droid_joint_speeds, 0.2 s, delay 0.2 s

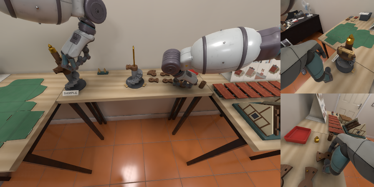R joints 143 45 -121 116 -107 104 -2, 696 -304 6, 28 -9 -96, -25 -97 1, 17, tips 24 32 133, 26 84 135, 9 55 80. L joints 159 33 -126 96 113 -108 -151, 717 273 165, 24 24 -94, 88 -47 10, 26, tips 24 -26 133, 25 -90 135, 9 -54 93. Torso joints 283. Base. Camera 257 -5 431, 68 -4 -73, -6 -100 0

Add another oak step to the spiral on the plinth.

[0.32, 0.05, 0.14, 0.31, -0.02, 0.02, -0.51, 0.88, 0.000, -0.005, 0.000, 0.000, 0.000, 0.000, 0.000, 0.004, 0.005, 0.02, -0.07, -0.02, -0.12, 0.45, 0.00, 0.60, 0.78, 0.000, 0.000, 0.000, 0.000, 0.000, 0.000, 0.000, 0.000, 0.000, 0.000, 0.000, 0.000, 0.00]
